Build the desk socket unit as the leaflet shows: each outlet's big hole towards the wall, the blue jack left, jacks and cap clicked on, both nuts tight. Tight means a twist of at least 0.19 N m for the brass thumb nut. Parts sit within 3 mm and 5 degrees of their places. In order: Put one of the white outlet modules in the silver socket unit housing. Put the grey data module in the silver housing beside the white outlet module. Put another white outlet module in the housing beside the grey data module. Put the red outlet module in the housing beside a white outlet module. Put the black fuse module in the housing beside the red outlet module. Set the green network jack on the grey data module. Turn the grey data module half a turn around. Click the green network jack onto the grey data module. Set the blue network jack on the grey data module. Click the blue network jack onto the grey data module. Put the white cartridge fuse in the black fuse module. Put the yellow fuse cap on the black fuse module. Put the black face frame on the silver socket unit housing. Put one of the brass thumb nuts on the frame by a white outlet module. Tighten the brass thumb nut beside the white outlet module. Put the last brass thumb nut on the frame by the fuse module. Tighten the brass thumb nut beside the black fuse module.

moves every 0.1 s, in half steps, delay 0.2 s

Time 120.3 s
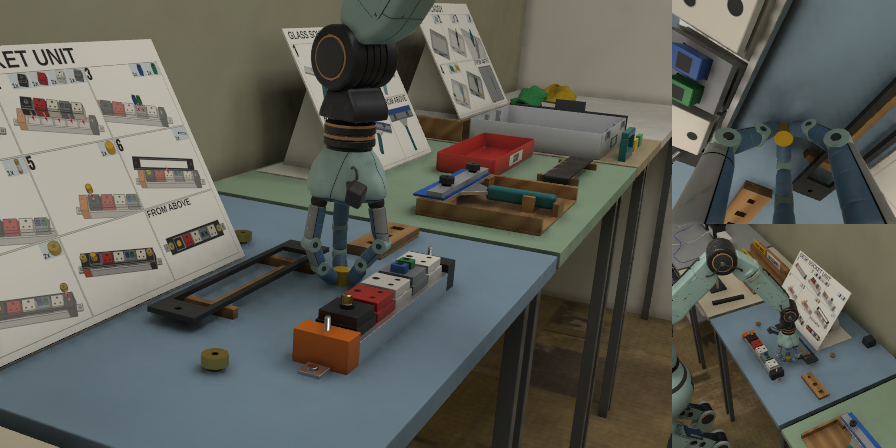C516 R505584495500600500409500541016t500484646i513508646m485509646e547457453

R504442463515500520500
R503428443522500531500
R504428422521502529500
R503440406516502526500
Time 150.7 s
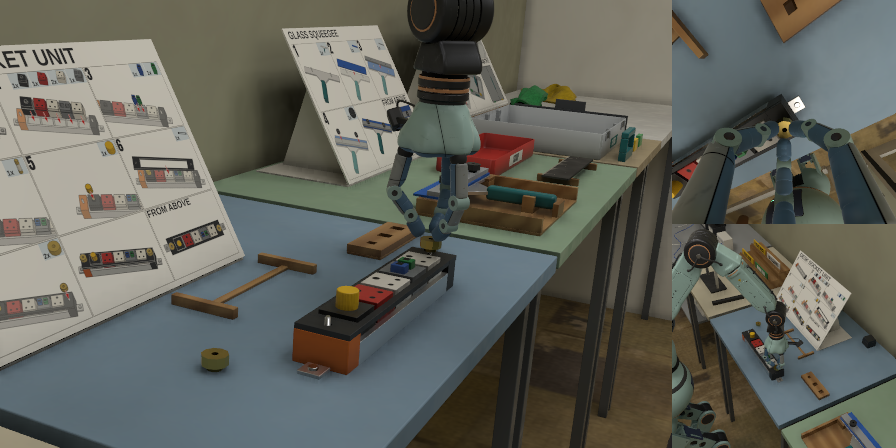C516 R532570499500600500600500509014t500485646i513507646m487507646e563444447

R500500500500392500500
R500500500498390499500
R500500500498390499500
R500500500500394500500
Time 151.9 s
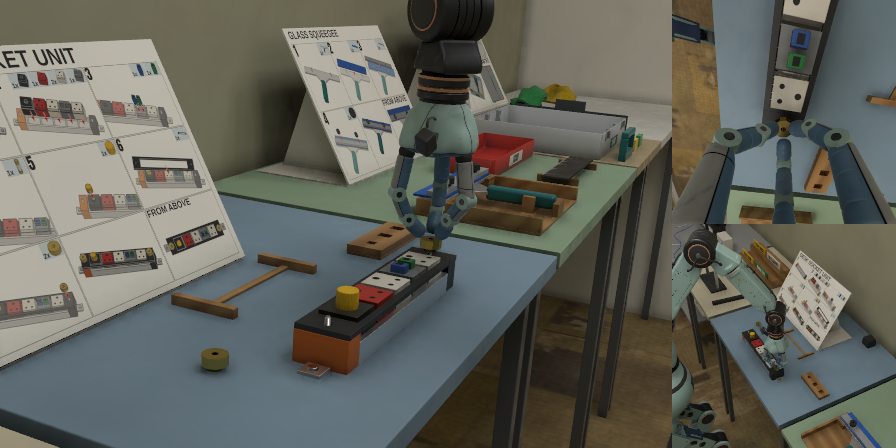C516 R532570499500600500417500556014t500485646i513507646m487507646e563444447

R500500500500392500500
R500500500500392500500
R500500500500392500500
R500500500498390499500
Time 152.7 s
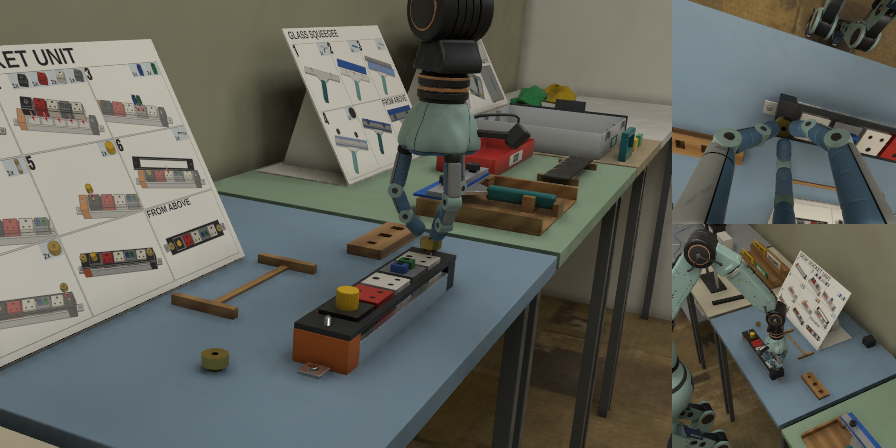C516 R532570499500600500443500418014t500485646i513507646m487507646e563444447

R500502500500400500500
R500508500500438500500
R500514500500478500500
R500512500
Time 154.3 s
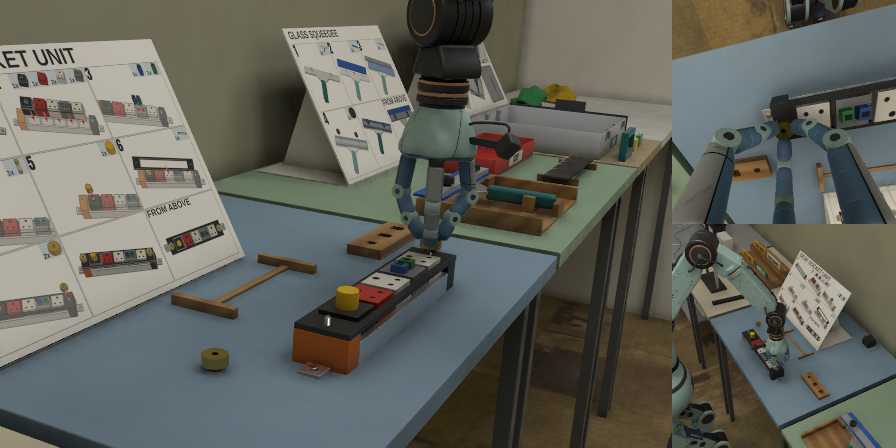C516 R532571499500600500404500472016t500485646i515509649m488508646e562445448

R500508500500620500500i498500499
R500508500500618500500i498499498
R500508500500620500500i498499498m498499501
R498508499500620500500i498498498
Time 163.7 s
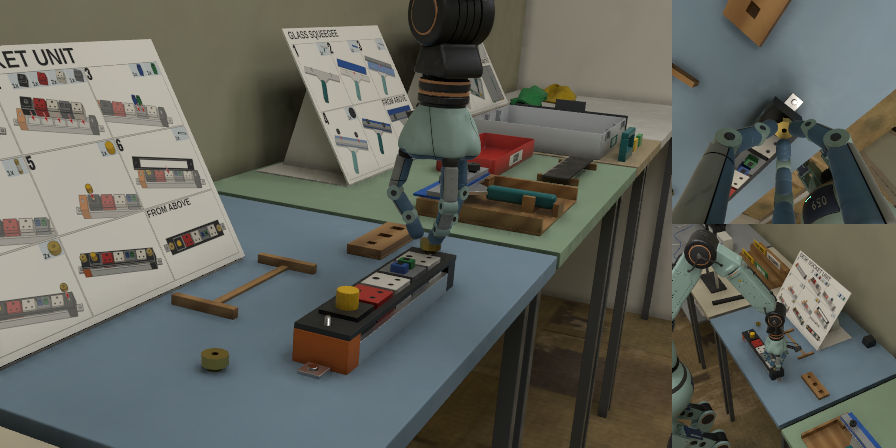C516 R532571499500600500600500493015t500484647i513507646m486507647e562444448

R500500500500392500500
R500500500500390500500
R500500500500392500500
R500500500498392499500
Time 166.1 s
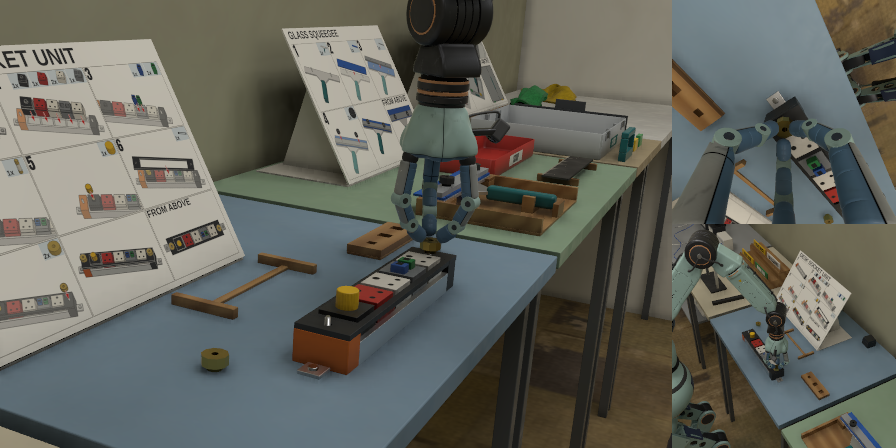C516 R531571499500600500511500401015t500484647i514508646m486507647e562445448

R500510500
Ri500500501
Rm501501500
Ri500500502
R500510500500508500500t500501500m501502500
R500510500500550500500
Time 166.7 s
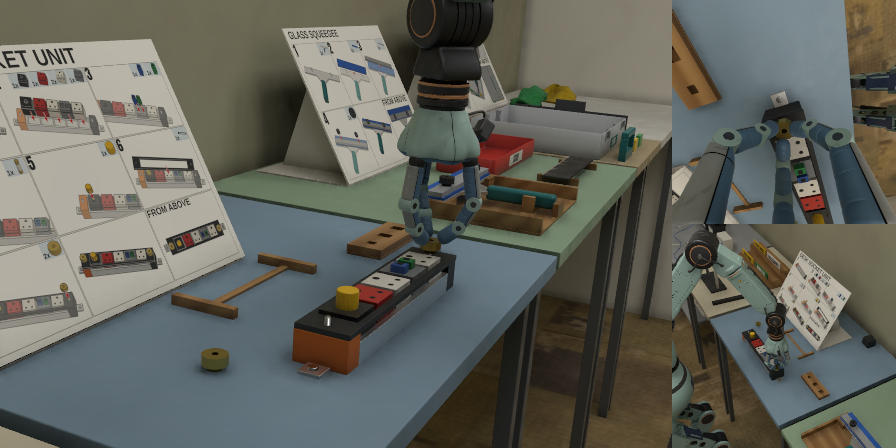C516 R532572499500600500528500404015t500484647i513508646m486507646e562445448

R499510502500596500500
R499510502502616501500
R500510500502618501500i500502502m501500500
R498510499502618501500
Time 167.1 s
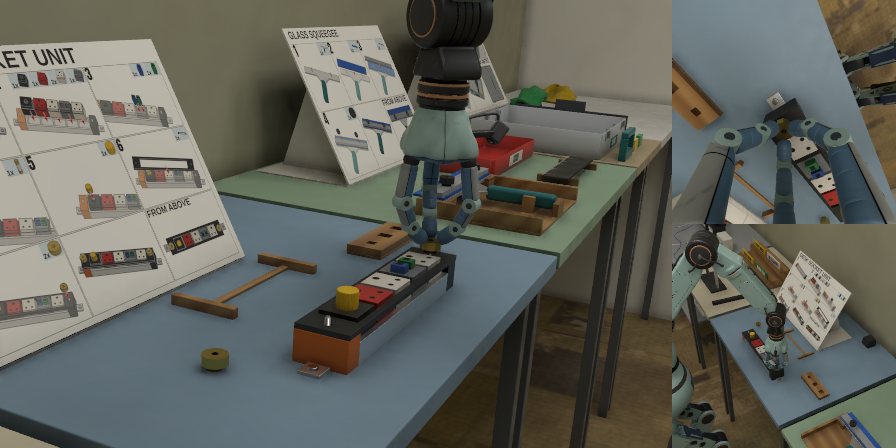C516 R532572499501600500481500402015t500485646i513506646m486509646e562445448

R497510500500620500500i500503502
R499510502499620502500i500504502
R499510502502620501500i500505502
R500510500502618501500m502500500
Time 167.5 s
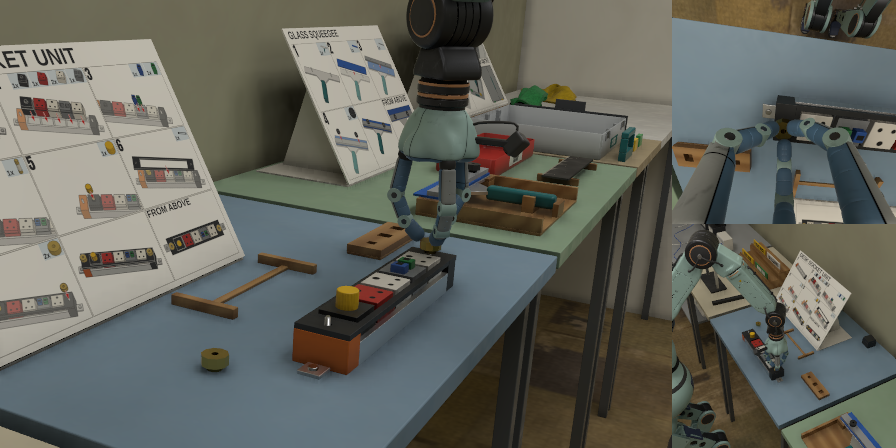C516 R532572499501600500418501443014t500485647i513505646m486508646e562445448

R500512500500620500500i501506502
R499512502500620500500i501506503
R499512502500620500500i501507503m502499500
R500510500500620500500
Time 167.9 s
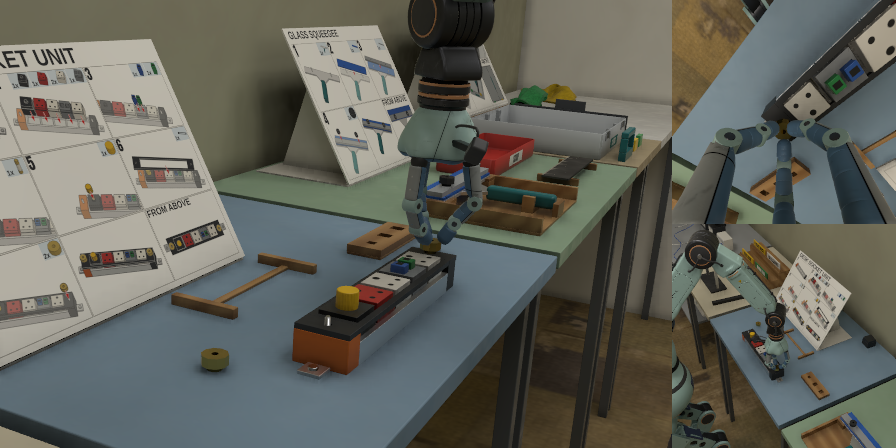C516 R532572499500600500404500529014t500485647i513506646m486508647e562445448

R500512500500620500500t500499500
R500512500500618500500i502507503m503499500
R500512500500618500500i503508503
R500512500500620500500m504499499
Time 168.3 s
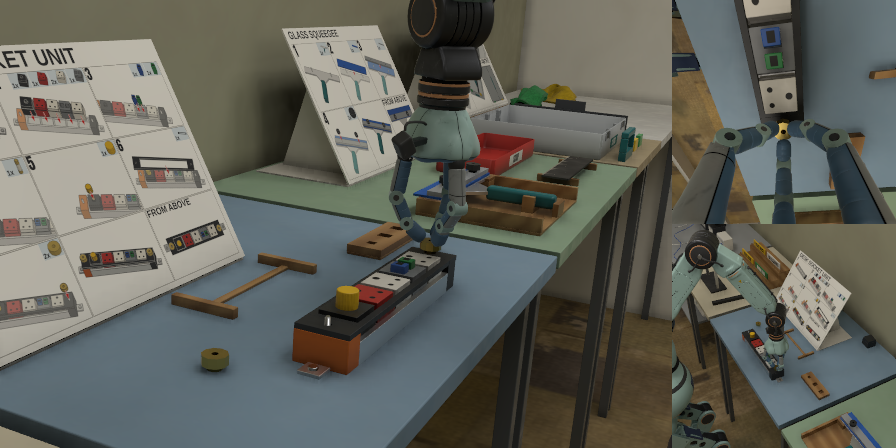C516 R532572499500600500463500593014t500485647i512506646m485508647e562445448

R500512500500620500500i503508503
R500512500500620500500i503508503
R498512499500620500500t500501500
R500512500500620500500i504508503
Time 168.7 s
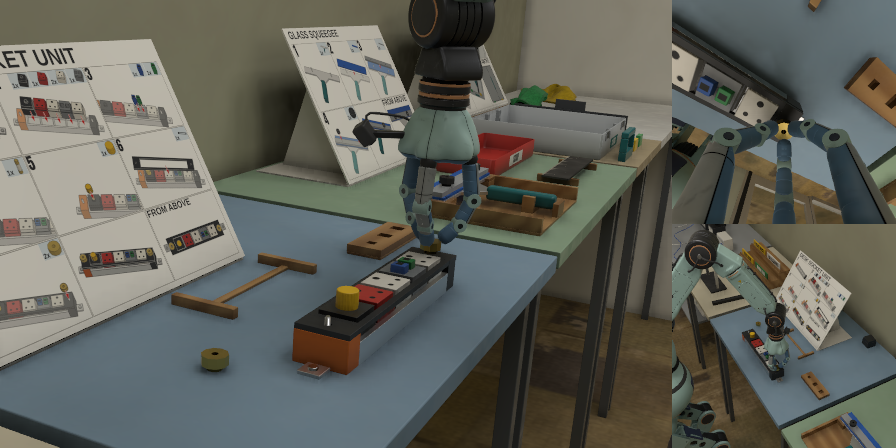C516 R532572499500600501549500587015t500484647i512507646m486508647e562445448

R500512500500620500500i504508503
R500512500499620502500m504497498
R500512500499618502500
R500512500500618500500
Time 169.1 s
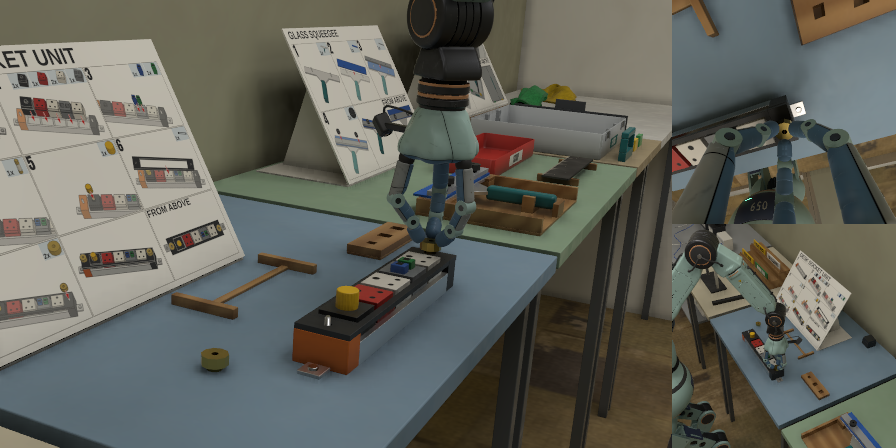C516 R531572499500600501599500515015t500485647i513508647m486509647e562445448

R500512500500610500500
R500512500499568502500m504496498
R500512500497526500500
hold
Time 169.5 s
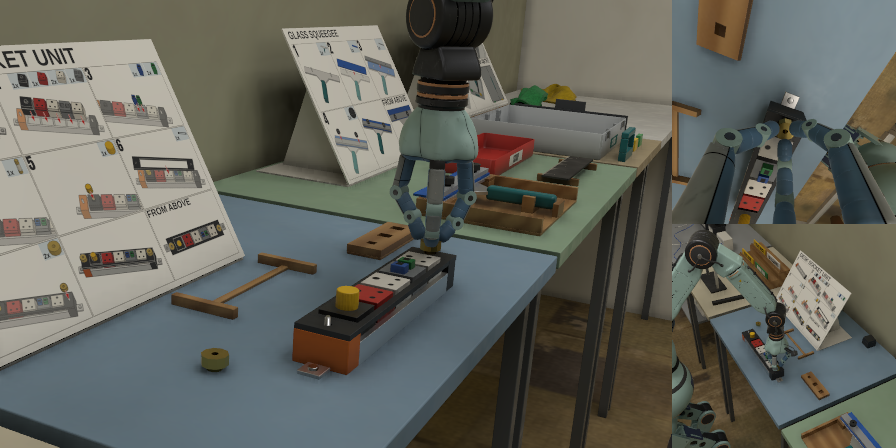C516 R531572499500600501576500435015t500485646i513508647m487509647e562445448

R501512498500502500500m503497499
hold
hold
R500512500i504506502
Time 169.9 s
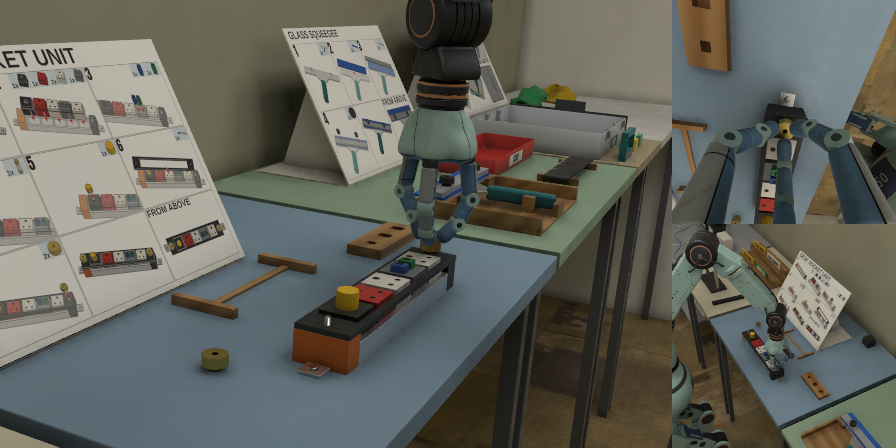C516 R531572499500600500569500427014t500485646i513508647m487507646e562445448

Rm502499499
R500504500
R502498501500494500500
R502496501500456500500i500500501m501499500
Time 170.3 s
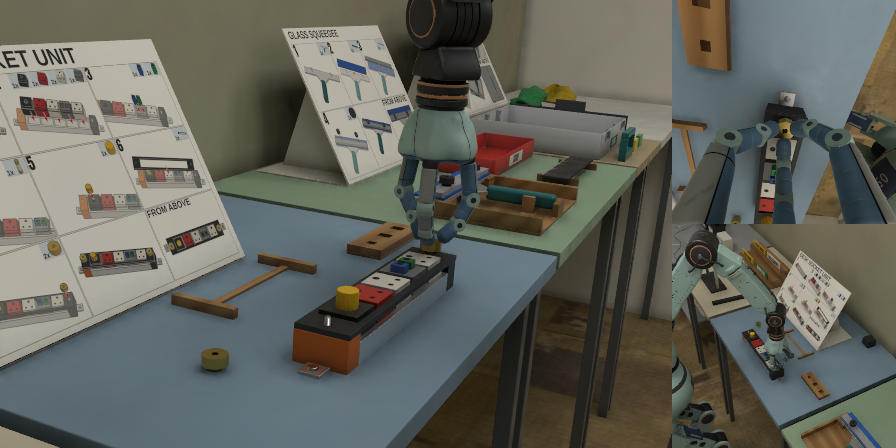C516 R531572499500600500569500427015t500485646i514509647m488507646e562445448

R500498500500414500500i497495499
R500500500500394500500i497494498m502500500
R500500500500390500500m500501500
R500500503500392500500
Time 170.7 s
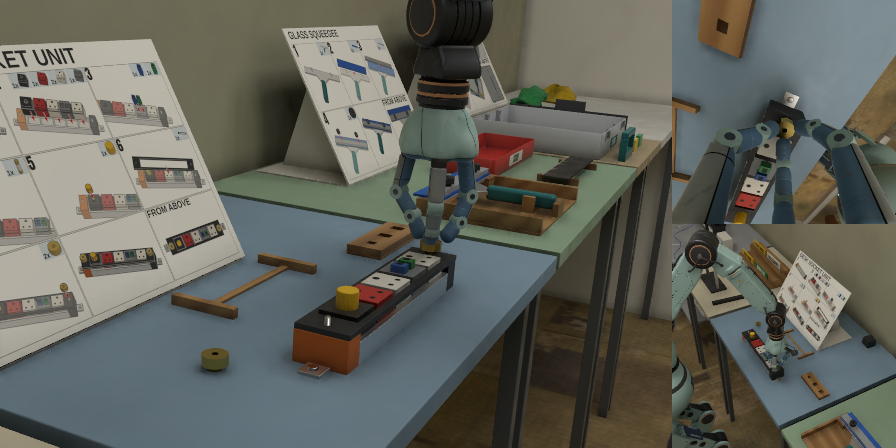C516 R532571499500600500593500464016t500485647i515511648m487506646e562445448

R500500503498394499500m501501500
R500500500498394499500
R498500499499392502500
R500500500499390502500
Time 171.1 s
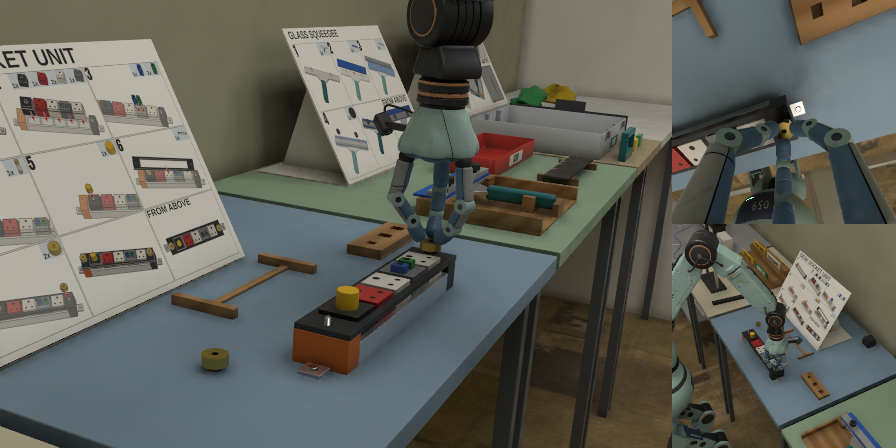C516 R532571499501600500590499544015t500485647i514508647m487507647e562445448

R500500500500390500500m501500499
R500500500500392500500
R500500500498392499500
R500500500498392499500
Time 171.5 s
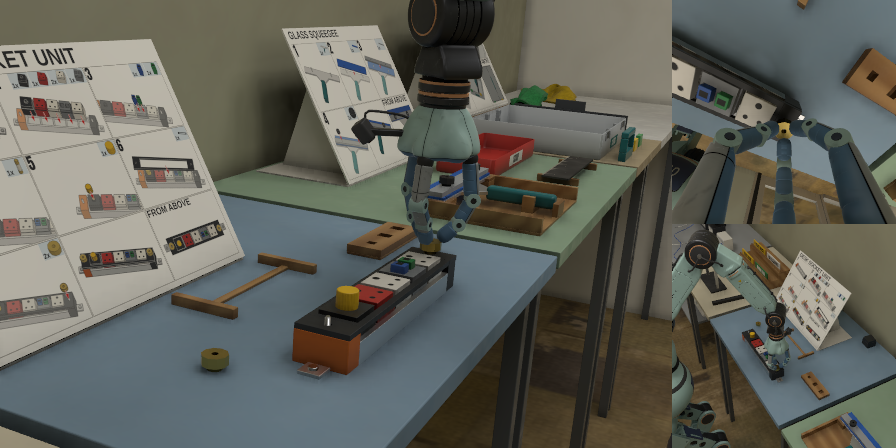C516 R531571499500600500527500596015t500485647i514508647m487508647e562445448

R500502500500392500500
R500500500500390500500
R500500500500392500500
R500500500500390500500
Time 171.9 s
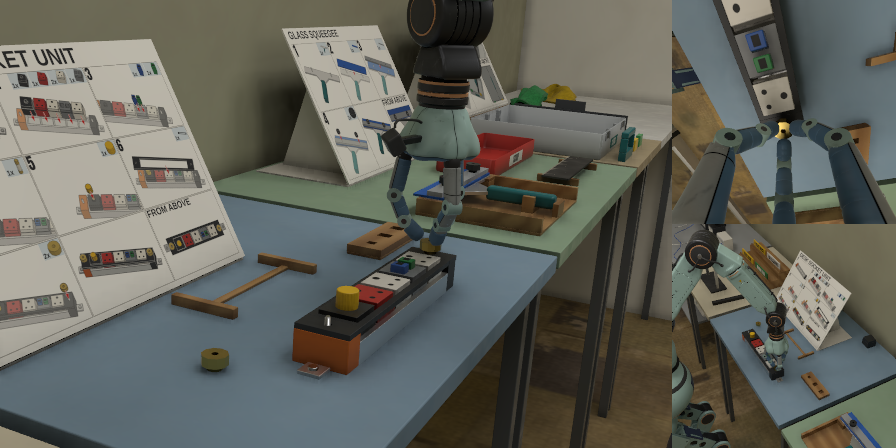C516 R532571499500600500448500585015t500485647i514508647m487508646e562445448

R500500500500392500500
R500500500500392500500
R500500500498392499500
R500500500500390497500
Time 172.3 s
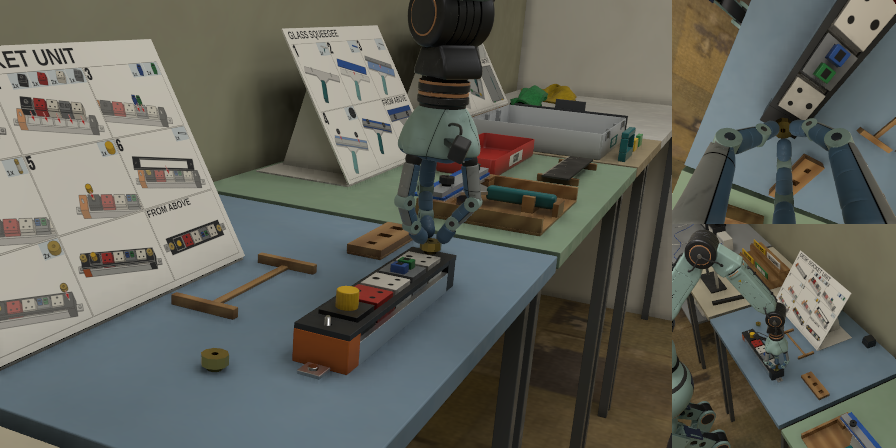C516 R531571499500600500402500519015t500485647i514508647m487508646e562445448

R500500500500392500500
R500500500500392500500
R500500500500392500500
R500500500500392500500
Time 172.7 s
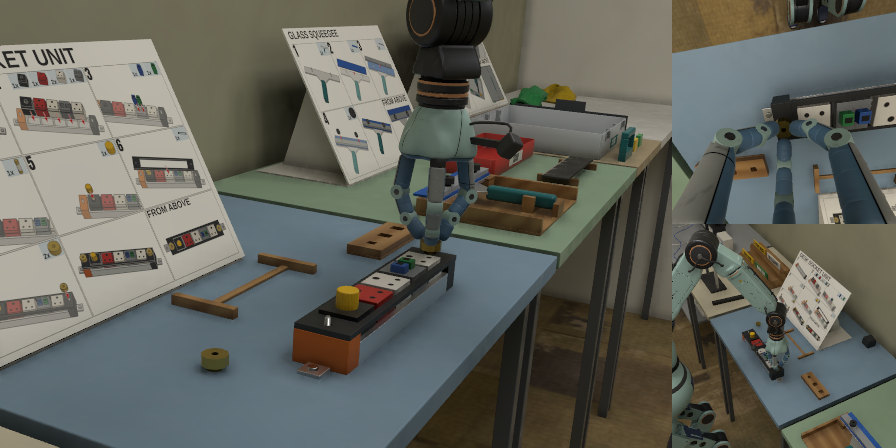C516 R532571499500600500420500440015t500485647i514508647m487508646e562445448

R500500500500390500500
R500500500500392500500
R500502500500400500500
R500508500500438500500
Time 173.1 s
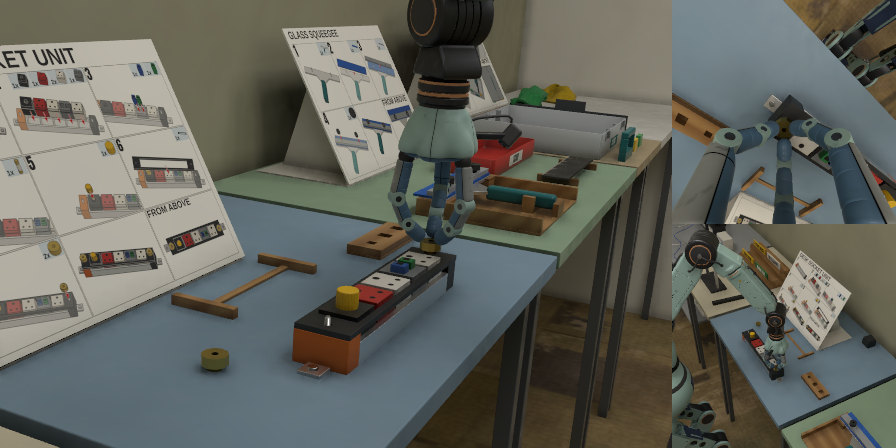C516 R532571499500600500481500402015t500485647i514508647m487508646e562445448

R500512500500480500500
R500510500500496500500
Ri500500501m500500501
hold
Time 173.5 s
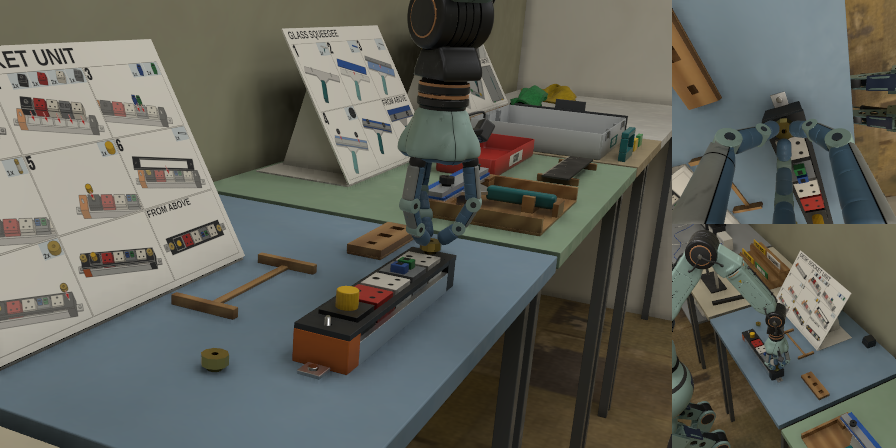C516 R532572499500600500529500404014t500485647i513508646m487507646e562445448

Rt500499500
R500510500500510500500
R499510502500546500500m499501500
R499510502500586500500i500500502
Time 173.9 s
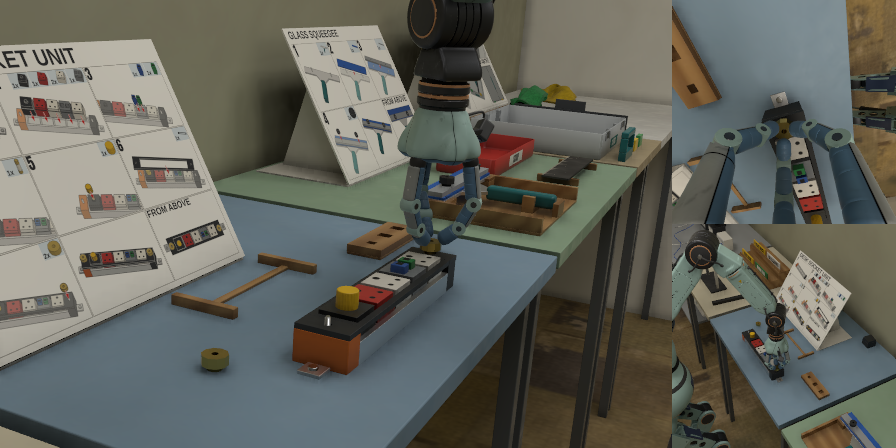C516 R532572499500600500527500404014t500484646i513508646m487507647e562445448

R499510502500606500500
R497510500502610501500i500501502
R497510500502610501500
R499510502502608501500t500501500
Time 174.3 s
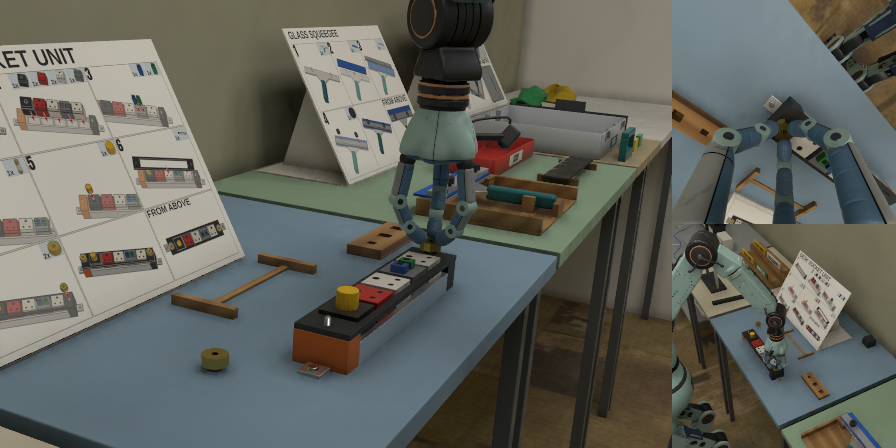C516 R532572499500600500457500410015t500484647i513506646m487508646e562445448

R499510502500608500500i501503502
R499510502500610500500
R499510502502610501500i501504503m500500501
R499510502502610501500
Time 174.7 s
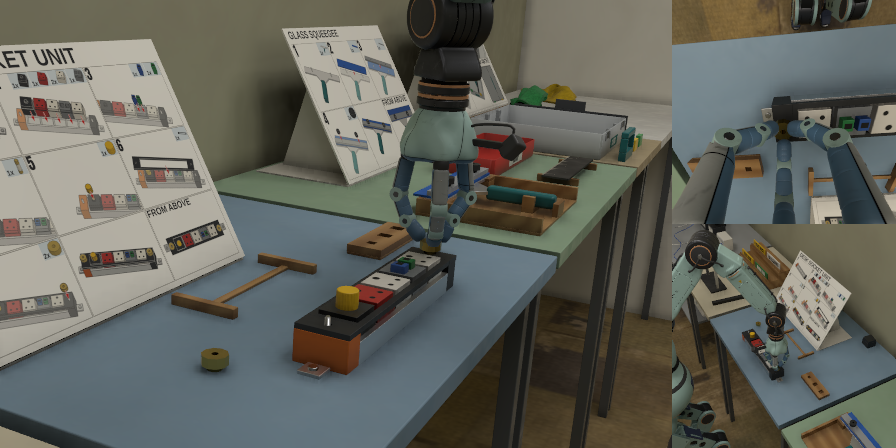C516 R532572499500600500405500469014t500484647i513506646m486508646e562445449

R499510502500610500500i502504503
R500510503500610500500i502505503
R500510503501610498500i503505503m501500500
R502510501501608498500i503506503
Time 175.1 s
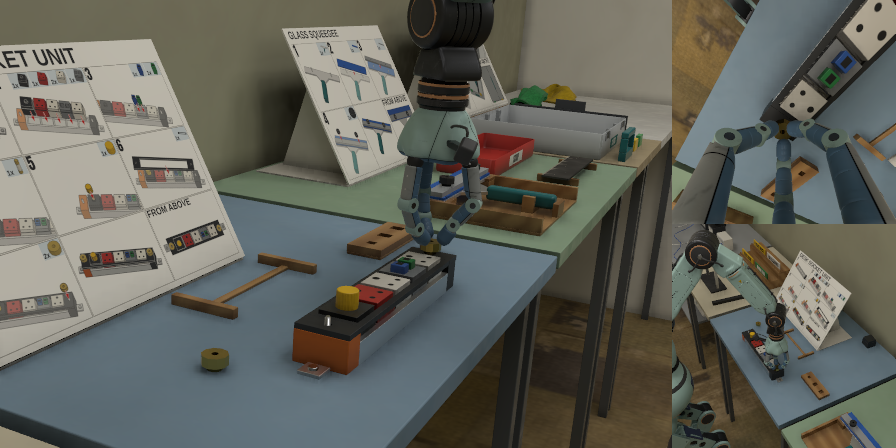C516 R531572499500600500408500540014t500484647i512506646m486508647e562445449

R500512500500610500500
R500512500500610500500
R502510501500610500500i504507503m501499499
R502512501500610500500
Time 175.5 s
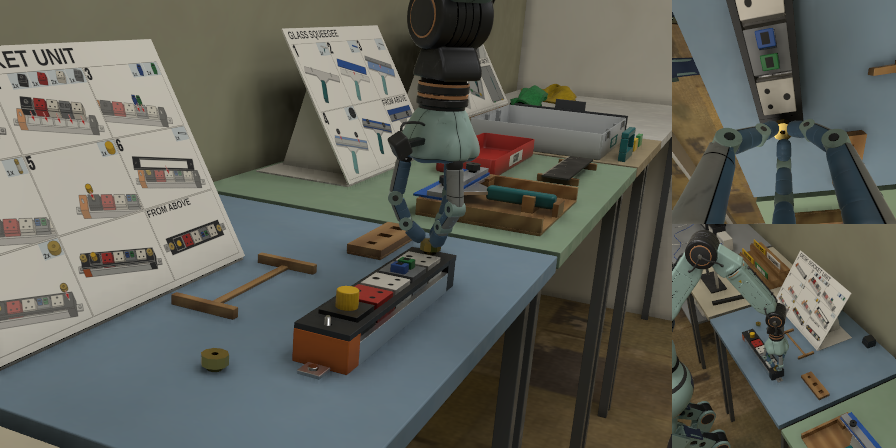C516 R531572499500600500476500597014t500485647i512506646m486508647e562445449

R501512498500610500500i504508503
R501510498498610499500i504509503m501498499
R501510498498610499500i504508502
R498508499500604500500i500498499m499495500
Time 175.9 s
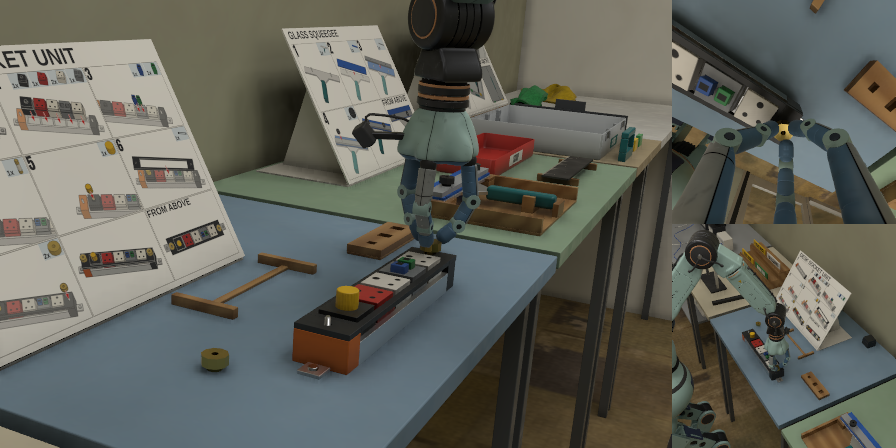C516 R532572499500600500554500584018t500485646i515512649m489512646e562445449

R498508499500566500500i498495498m498495501
Ri497495498m497494502
Rm496494502
Ri498497499m495493502
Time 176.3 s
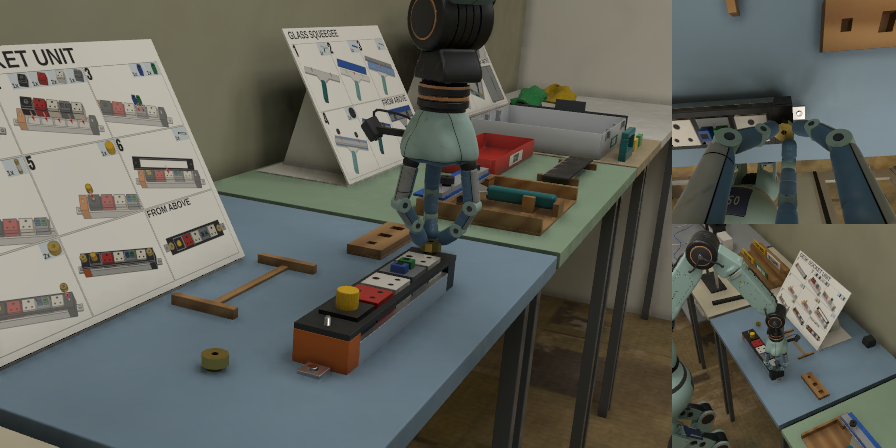C516 R532572499500600500587500549016t500485646i515510647m491512645e562445449

Rt500494500i504501499m488496502
R498502499t500491500i506502499m485497502
R498498496t500491500i506503499m484497502
Rt500497500i503502500m490498500
R500498500500502500500m500502499
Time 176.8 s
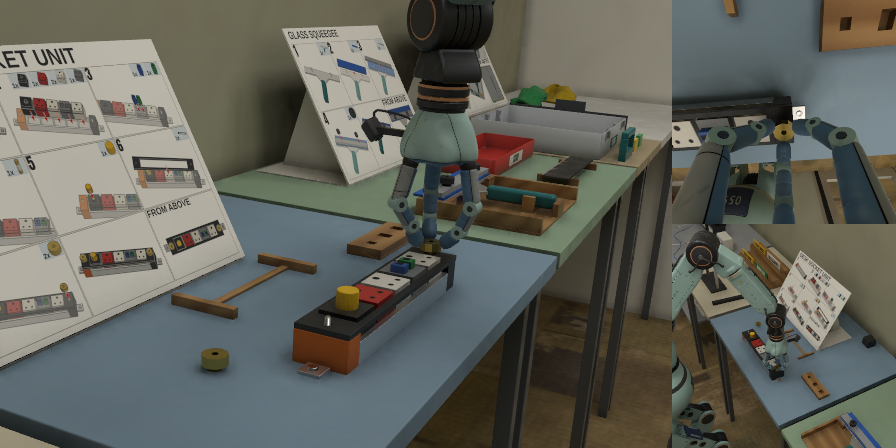C516 R532572499500600500587500549027t500478647i518510646m480509647e562445449

R500510500t500502500m504503499
R500520500m505503500
R500516500
hold
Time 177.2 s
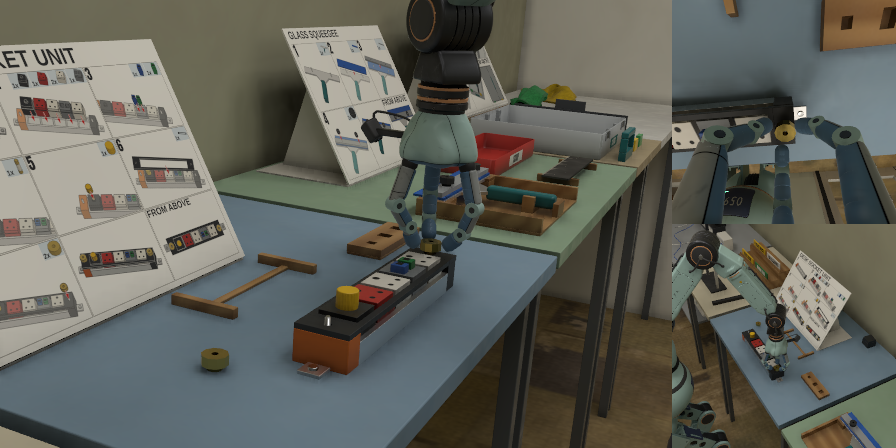C516 R532573499500600500588500548031t500477647i520512646m478511647e562445449

hold
Rt500504501i496498501m505497500
hold
Rt500504500i496498500m505497500
Rt500506500i499499499m501500499
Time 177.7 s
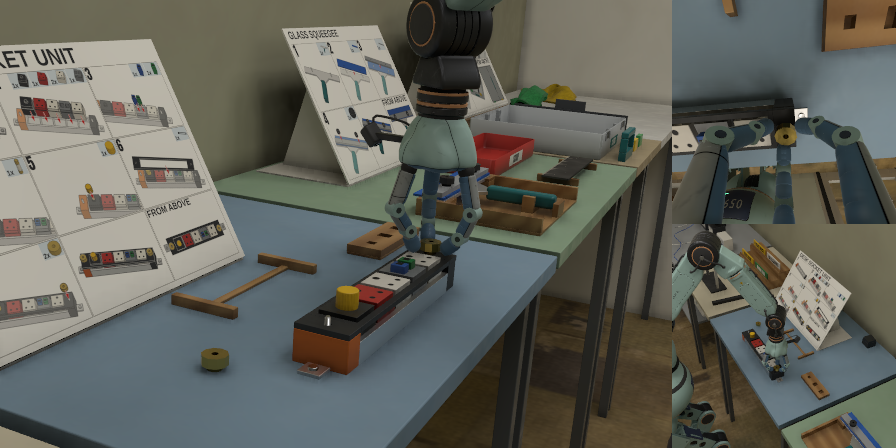C516 R531574499500600500588500548028t500478646i519511647m481511647e561446449

hold
Rt500501500i498499499m503499499
Rt500507496i488493494m513493494
Rt500514492i478487488m523487488
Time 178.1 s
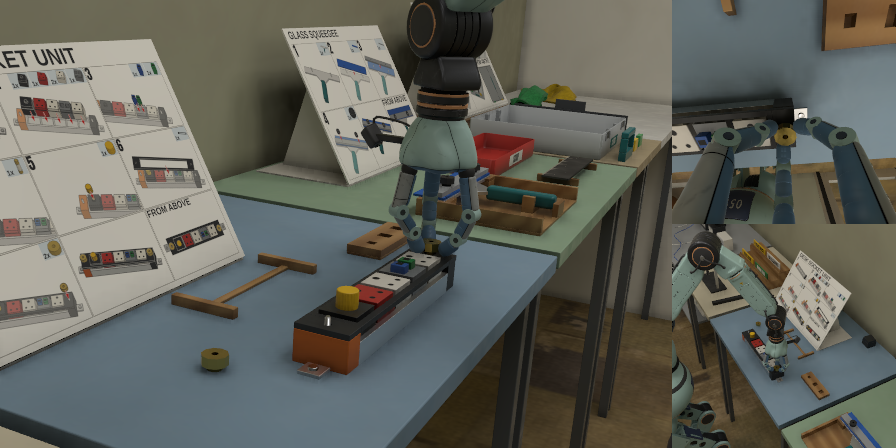C516 R531574499500600500588500548022t500484647i518510647m482510647e561446450

Rt500520488i472484482m528484481
Rm527486482
Ri474484483
Rm527488483
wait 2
R500500500500520500500
R502500501500542500500
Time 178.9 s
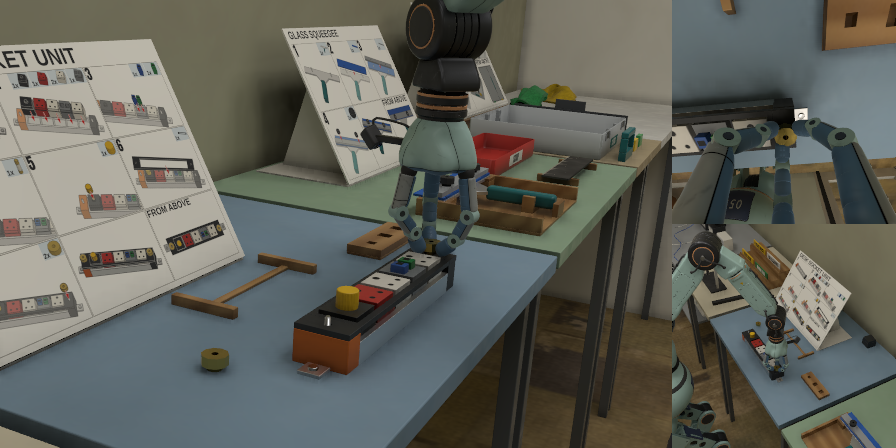C516 R532575499500600500588500548018t500485646i516510646m484507646e561446450

R502500501500550500500
R499500502500550500500
R500500503502550501500i471488483m524486484
R500500503502550501500
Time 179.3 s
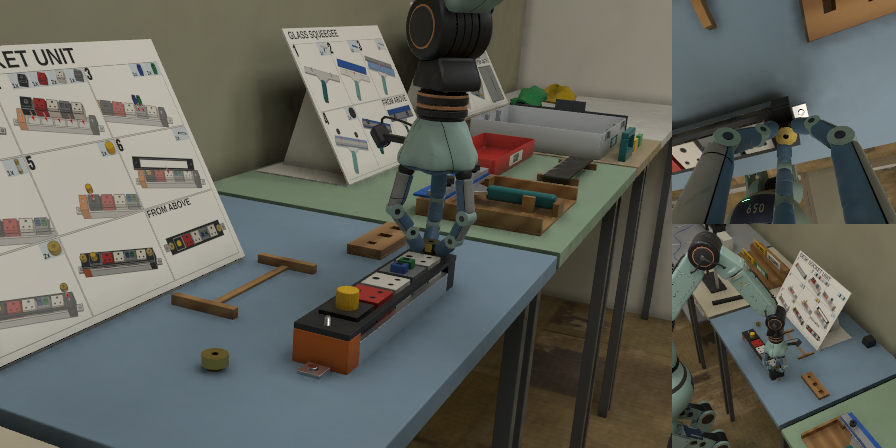C516 R532575498500600500598500520018t500485646i519506646m487509646e561446450

R500500503500552500500i469490482m521484484
R499500504500552500500
R502500504500550500500i468492482m520483485
R502500504500550500500
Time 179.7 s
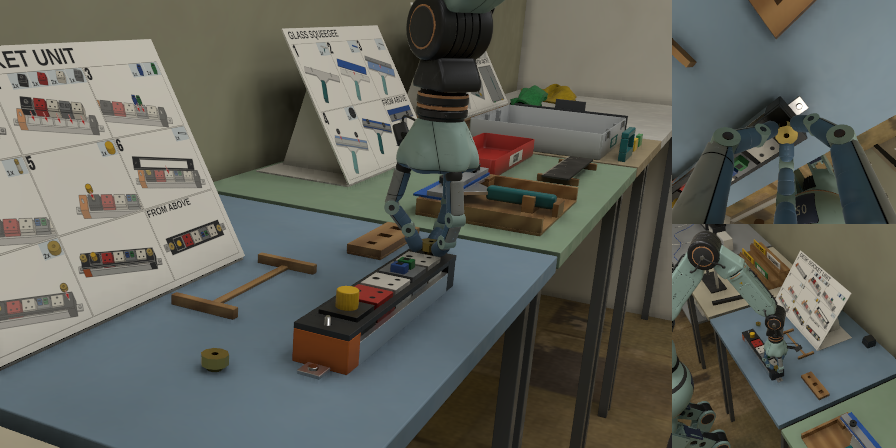C516 R531575498500600500599500487018t500485646i520505646m489510646e561446450

R502500504500552500500i467493482m519482485
R503500502500548500500
R503500502500532500500t501520489i467494482m518480485
Rt501520489i466496482m518479485
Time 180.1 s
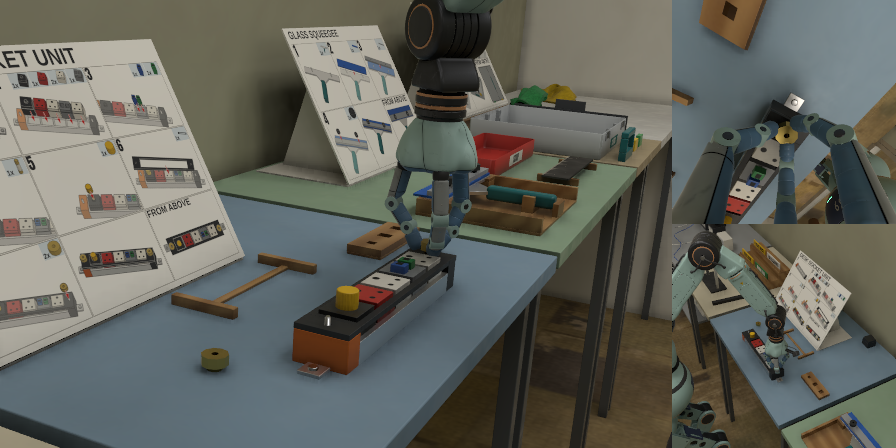C516 R531575498500600500587500451018t500485646i520505646m489511646e561446450

hold
Rt501520489i467498482m519477483
Rt501515492i476495487m518485488
Rt500505498i492499497m506493497
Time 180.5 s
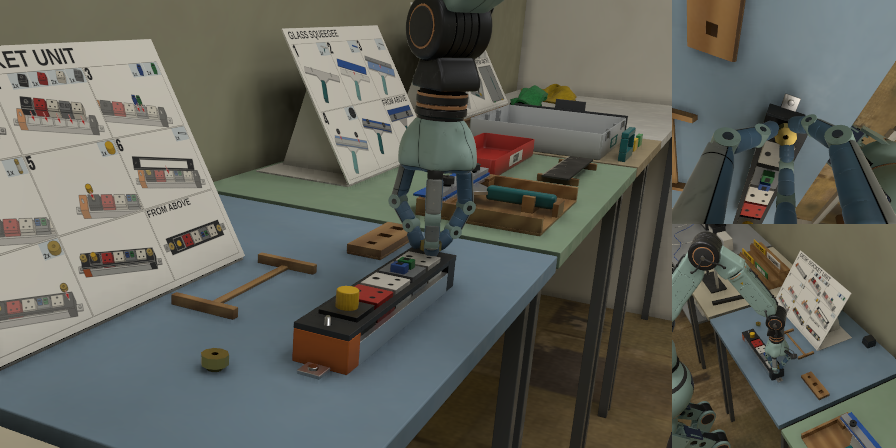C516 R531575499500600500580500440018t500484646i518504646m487512647e561446450

Rt500499500i501501500m499500500
Rt500497500i502502500m497501500
Rt500496500i503503500m496502500
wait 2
Rm496502501
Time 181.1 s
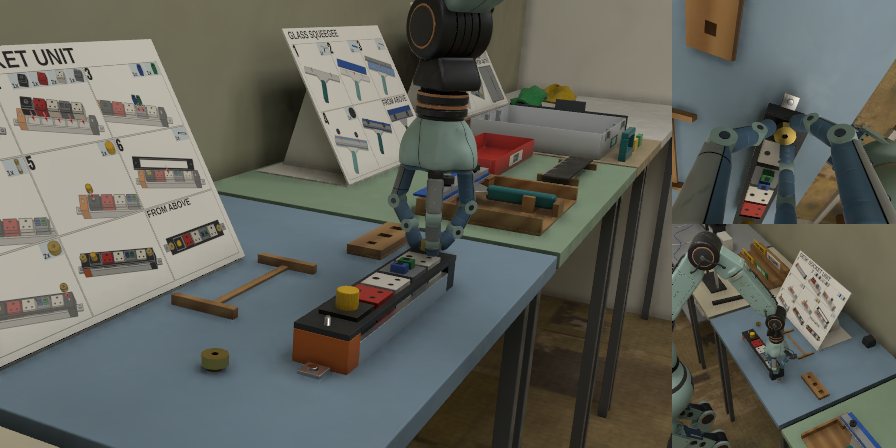C516 R532575499500600500580500439024t500480646i521505646m486512646e561446450

R500500500500494500500t500500499
R500500500500458500500m495502502
R500500500500420500500
R500502500500402500500m495503501
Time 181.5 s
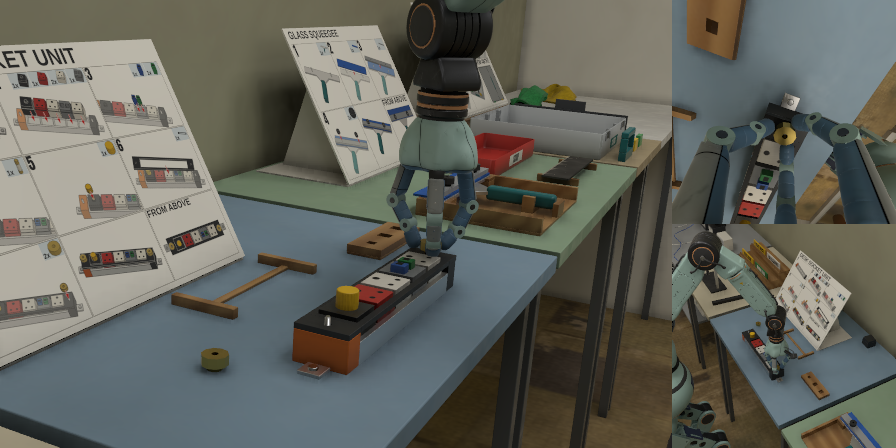C516 R532575499500600500583500444026t500479646i522506646m485513646e561446450

R500502500500400500500m496502501
R500500500500400500500t500500501i499501500m499500500
R500500500500408500500
R500500500500444500500i499502500m501499500
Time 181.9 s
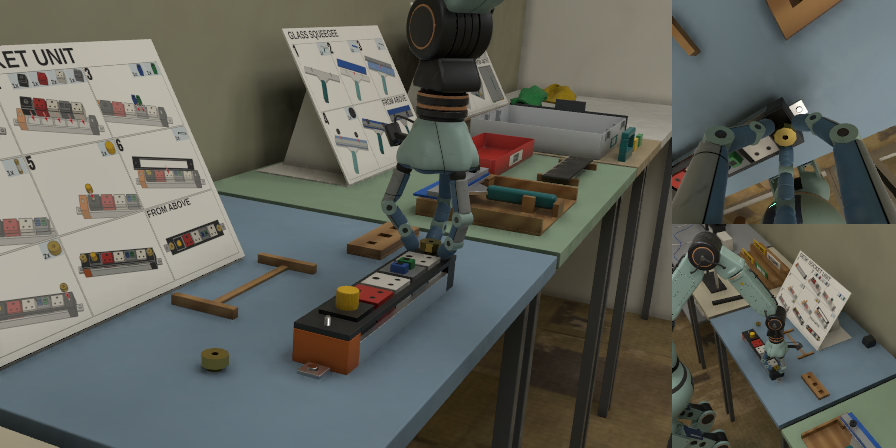C516 R532575499500600500599500514030t500479645i522506646m480515647e561446450

R501500498500480500500t500498501
hold
Rt500497501
Rt500502501i494501500m504495499
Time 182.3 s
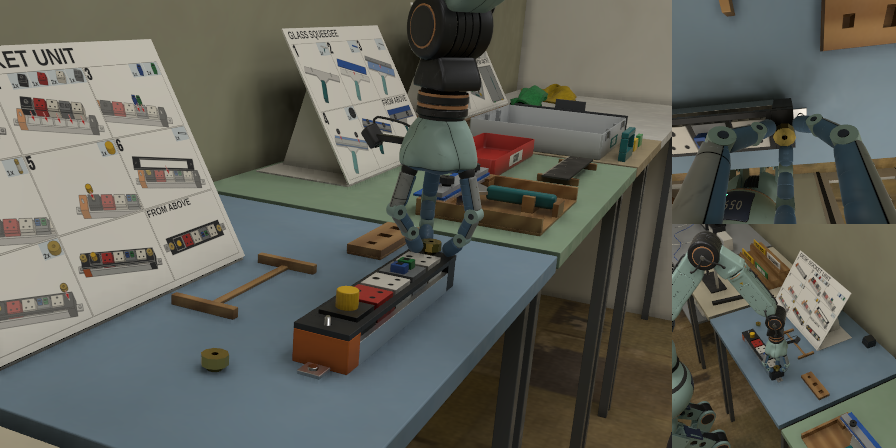C516 R532575499500600500588500548028t500481646i521508646m481514647e561446450

Rt500498501
Ri495500500m504495500
R500502500t500500501i499500500m500499500
Rt500508497i490494495m510494495
Rt500516493i480489488m519489488
Rt500517491i477487486m522488486
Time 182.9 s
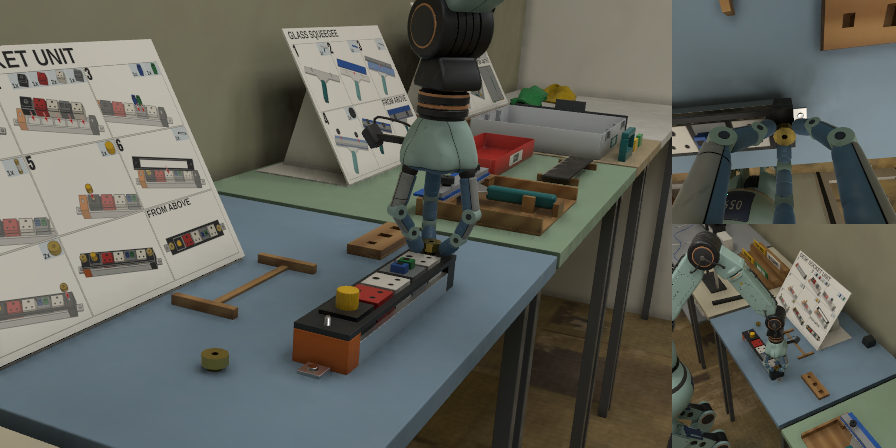C516 R532574499500600500588500548022t500481646i517509647m483510647e561446450

Rt500513494i482489489m517491490
hold
hold
R500500500500520500500
R500500500500540500500
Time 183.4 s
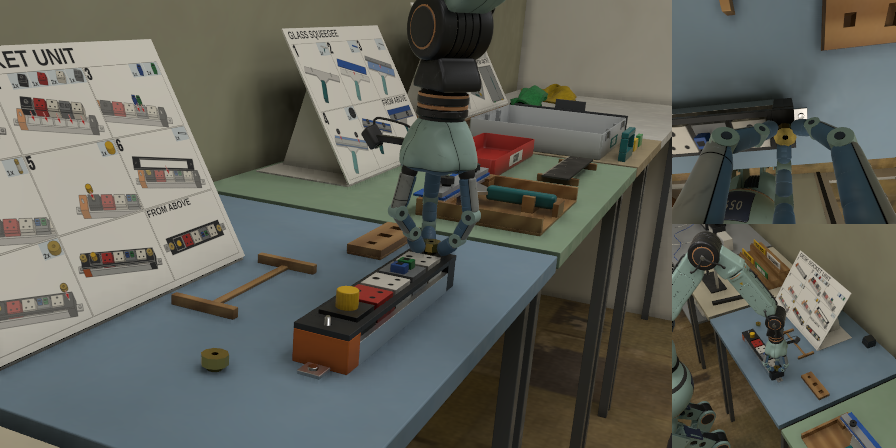C516 R532575499500600500588500547019t500484646i516509646m485509646e561446450

R500500500500544500500
R500500500500546500500
R500500500500546500500i480493489m514488491
R500500500500544500500
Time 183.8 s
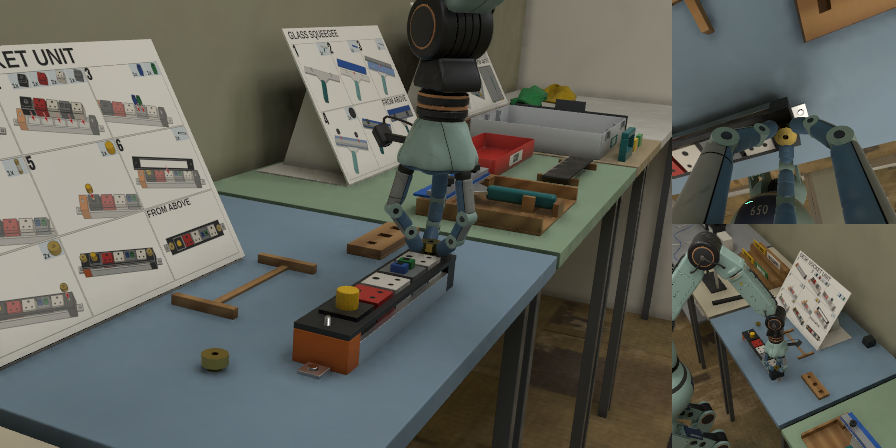C516 R531575499500600500599500517019t500484646i518505646m487512645e561446450

R500498500500546500500t500513493i478496489m513484490
R500498500500546500500t500515492i475497488m514481489
R501498498500546500500t500517490i473497486m516479486
R501498498500544500500t500518490i471498485m517476485
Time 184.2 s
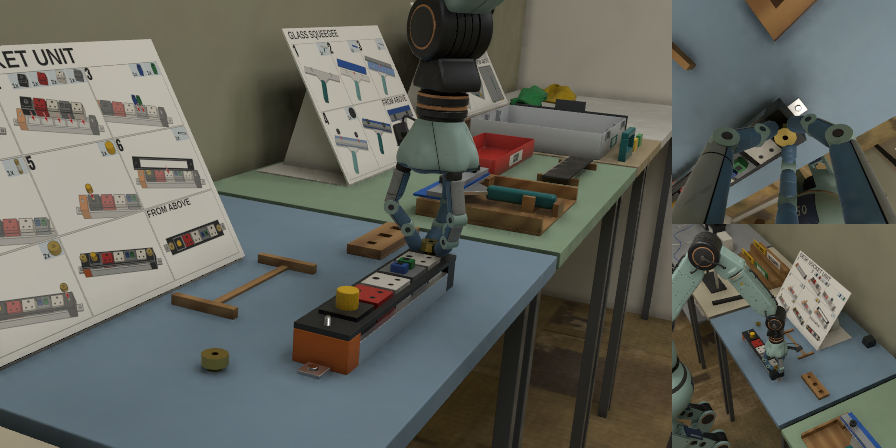C516 R531575499500600500599500483018t500484645i517502645m489514645e561446450

R501498498500526500500i471500485m515474485
Ri470503485m513472485
R500500500500500500500t501518490i469504485m512471485
Rt501518490i469505486m512470485
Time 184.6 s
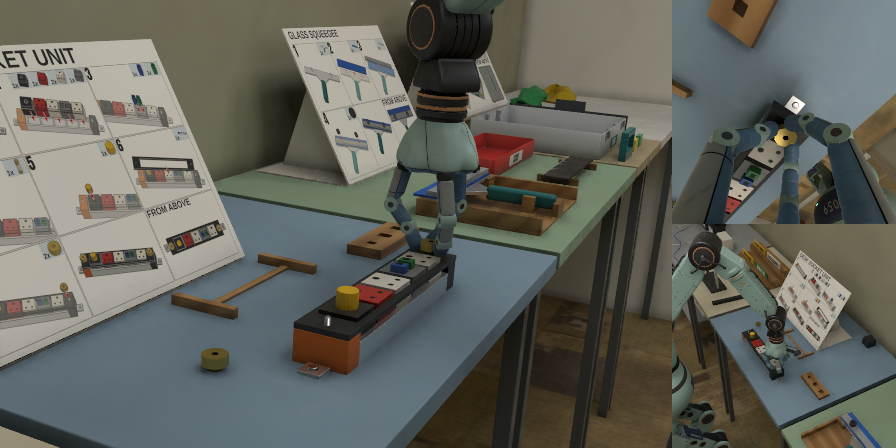C516 R531575499500600500593501464018t500484645i518499644m491516645e561446450

R501498498500500500500t501518489i469506485m511468484
Rt501518490i469507485
Rt501518490m511467484
Rt501515492i474501488m514475486
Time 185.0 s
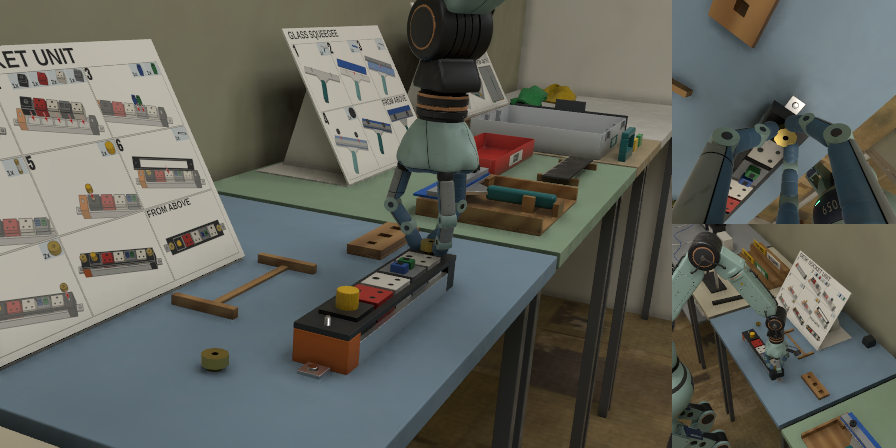C516 R531575499499600500594501465018t500484645i517500645m490515645e561446450

Rt500506497i491499497m506491496
Rt500499500i501500500m500501500
Rt500497500i502502500m497501500
R500500500t500496500i503504500m495502500
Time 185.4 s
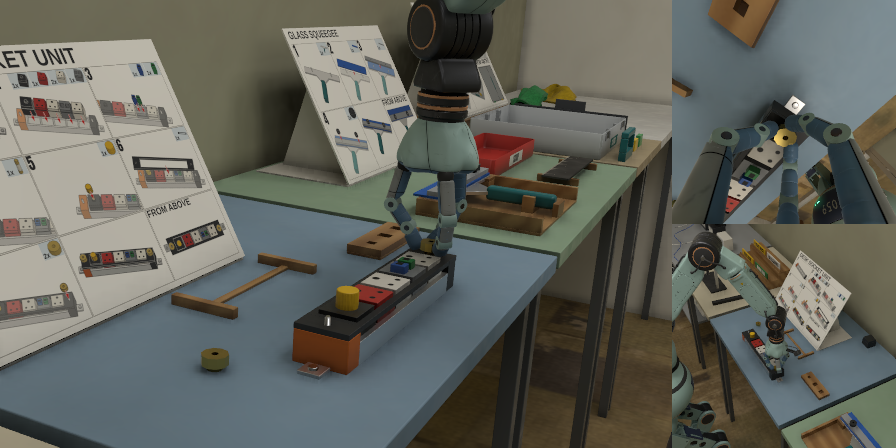C516 R531575499499600500594501465020t500483645i519499645m491516645e561446450

Rt500493500i505507500m491501500
Rt500494501i505508501m491498501
Rt500496501i501510501m493497501
Rm496498502
